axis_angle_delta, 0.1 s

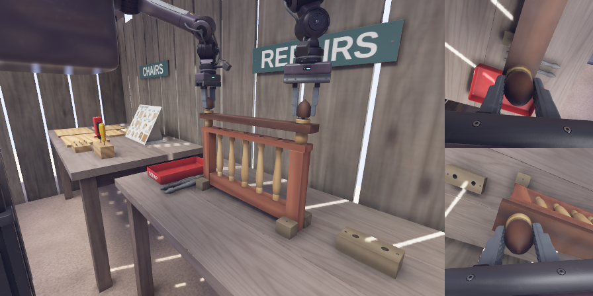R 539 -270 357, 0 0 -100, -36 93 0, 35. L 568 149 357, 0 0 -100, -99 -16 0, 35. Base. Camera -38 -539 406, 68 69 -25, 71 -71 0

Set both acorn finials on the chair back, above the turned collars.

right position: -0.1 0.0 -0.1; rotation: 0.00 0.00 -1.00 27.5; gripper: 2.5
left position: 0.0 -0.1 -0.1; rotation: 0.00 0.00 -1.00 27.5; gripper: 2.5
base: 0.0 0.0 0.0
